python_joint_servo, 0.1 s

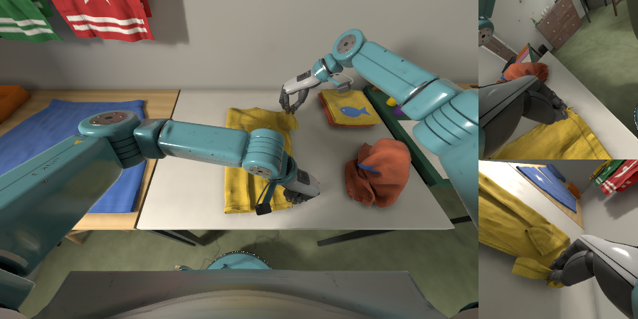R joints 91 31 -75 56 107 -70 -58, 642 -177 856, 0 0 -100, 22 98 0, 0, tips 14 37 125, 22 48 125, 5 50 125. L joints 84 4 -91 109 61 -58 16, 330 -148 815, 0 0 -100, 1 100 0, 0, tips 15 -39 125, 22 -52 126, 6 -50 125. Torso joints 203. Base. Head 0 57. Camera 183 0 1242, 54 0 -84, 0 -100 0
right.servo_j([1.586, 0.535, -1.306, 0.986, 1.868, -1.228, -1.012])
right.gripper.move(0.000)
right.move_thumb(0.014, 0.037, 0.125)
right.move_index(0.022, 0.048, 0.125)
right.move_middle(0.005, 0.050, 0.125)
left.servo_j([1.461, 0.072, -1.588, 1.894, 1.068, -1.009, 0.280])
left.gripper.move(0.000)
left.move_thumb(0.015, -0.039, 0.125)
left.move_index(0.022, -0.052, 0.126)
left.move_middle(0.006, -0.050, 0.125)
torso.move(0.203)
base.move(0.000, 0.000, 0.000)
head.move(0.000, 1.000)

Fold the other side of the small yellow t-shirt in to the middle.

right.servo_j([1.602, 0.489, -1.303, 0.979, 1.856, -1.239, -0.990])
right.move_thumb(0.020, 0.072, 0.107)
right.move_index(0.018, 0.025, 0.112)
right.move_middle(0.005, 0.038, 0.118)
left.servo_j([1.468, 0.081, -1.581, 1.905, 1.082, -1.022, 0.290])
left.move_thumb(0.019, -0.075, 0.107)
left.move_index(0.018, -0.027, 0.114)
left.move_middle(0.005, -0.040, 0.119)
head.move(-0.003, 1.000)
